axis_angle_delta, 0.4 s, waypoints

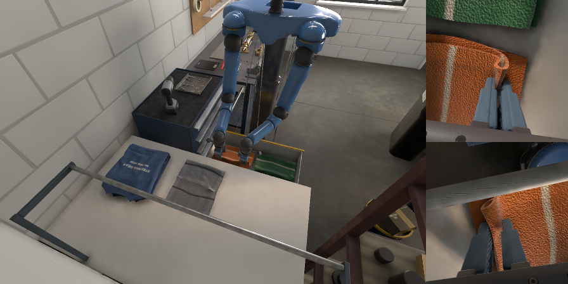R 455 -113 727, -14 -2 -99, -98 -12 14, 17. L 429 64 727, -13 -1 -99, 98 12 -14, 8. Base. Camera 1305 305 1902, -59 -33 -74, -47 88 -2

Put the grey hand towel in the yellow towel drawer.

right position: 3.0 0.3 0.6; rotation: 0.09 -1.00 0.00 10.4; gripper: 2.6
left position: 2.9 0.4 0.6; rotation: 0.09 -1.00 0.02 10.5; gripper: 2.6
base: 0.0 0.0 0.0
